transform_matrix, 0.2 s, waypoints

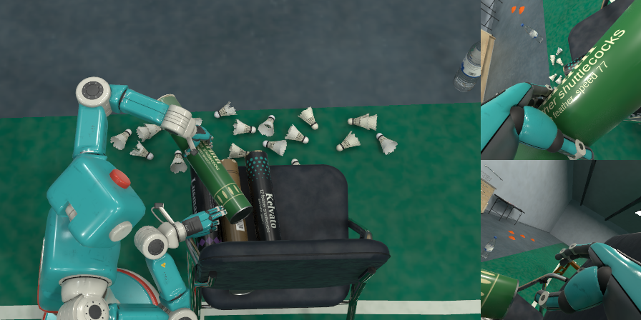R 357 77 781, 52 48 -71, 79 3 61, 41, tips 10 5 82, 16 56 83, 5 56 83, -6 26 43, -14 26 40. L 327 310 662, -17 -21 -96, -82 -51 25, 63, tips 8 9 81, 14 -69 82, 3 -66 84, -8 -67 81, -19 -68 68. Camera 355 -480 2087, 5 47 -88, 100 -6 2
right matrix: -0.313 0.793 0.523 0.357 0.878 0.032 0.477 0.077 0.362 0.609 -0.706 0.781; gripper: 0.041; thumb: 0.010 0.005 0.082; index: 0.016 0.056 0.083; middle: 0.005 0.056 0.083; ring: -0.006 0.026 0.043; little: -0.014 0.026 0.040
left matrix: 0.543 -0.823 -0.166 0.327 -0.836 -0.509 -0.205 0.310 0.084 0.250 -0.964 0.662; gripper: 0.063; thumb: 0.008 0.009 0.081; index: 0.014 -0.069 0.082; middle: 0.003 -0.066 0.084; ring: -0.008 -0.067 0.081; little: -0.019 -0.068 0.068

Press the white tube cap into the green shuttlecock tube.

right matrix: -0.312 0.793 0.522 0.357 0.878 0.032 0.477 0.077 0.362 0.608 -0.707 0.781
left matrix: 0.428 -0.899 -0.090 0.331 -0.899 -0.414 -0.140 0.303 0.089 0.141 -0.986 0.648; gripper: 0.051; thumb: 0.007 -0.012 0.084; index: 0.014 -0.063 0.084; middle: 0.003 -0.057 0.084; ring: -0.008 -0.061 0.082
